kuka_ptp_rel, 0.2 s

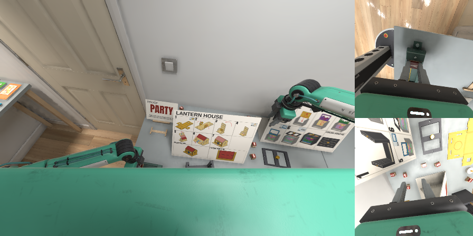R joints 72 77 -94 105 -100 70 -48, 483 -483 220, 0 0 -100, -98 22 0, 42. L joints 19 51 -71 120 41 -75 -35, 296 202 46, -8 -9 -99, 98 -19 -6, 21. Torso joints 857. Base. Head 0 58. Camera 122 -1 813, 53 0 -85, 0 -100 0

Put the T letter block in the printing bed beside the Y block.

R: PTP_REL {A1 -0.69, A2 -3.72, A3 0.47, A4 -3.66, A5 -1.21, A6 -1.29, A7 0.59}
L: GRIP(12.1)
